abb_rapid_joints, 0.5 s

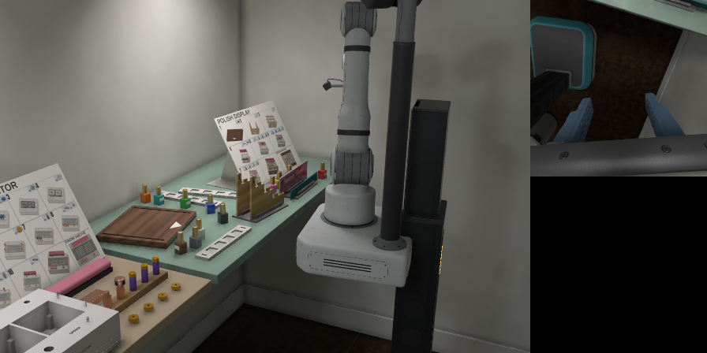R joints 79 7 116 0 58 -91, 141 -409 278, -1 0 -100, 21 -98 0, 62. Torso joints 522. Camera -242 1734 807, 29 -90 -31, -95 -31 1
MoveAbsJ [78.6,6.5,115.5,-0.4,57.9,-90.6], vmax, fine, tool0;
g_MoveTo 62.5;
Set_torso [522.3];

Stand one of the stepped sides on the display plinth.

MoveAbsJ [59.9,11.0,120.6,0.3,48.4,-101.5], vmax, fine, tool0;
g_MoveTo 28.4;
